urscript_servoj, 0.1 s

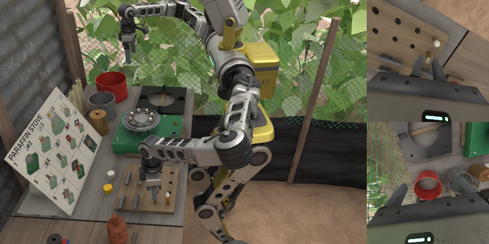R joints 106 69 -97 100 -83 97 -138, 423 -363 236, 0 0 -100, 19 98 0, 110. L joints 100 73 -124 115 -98 67 -137, 361 336 55, 0 0 -100, 0 100 0, 23. Torso joints 396. Base. Camera 363 1114 947, -10 -79 -60, -99 13 0
servoj([1.8586, 1.2128, -1.6936, 1.7531, -1.4427, 1.6949, -2.4083]) # right
rq_move(0) # right
servoj([1.7388, 1.2678, -2.1566, 2.0058, -1.7123, 1.1651, -2.3936]) # left
rq_move(201) # left
set_torso([0.396])
set_base([0.000, 0.000, 0.0000])

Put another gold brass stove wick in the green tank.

servoj([1.7405, 1.2689, -2.1549, 2.0069, -1.7108, 1.1682, -2.3942]) # left
rq_move(238) # left
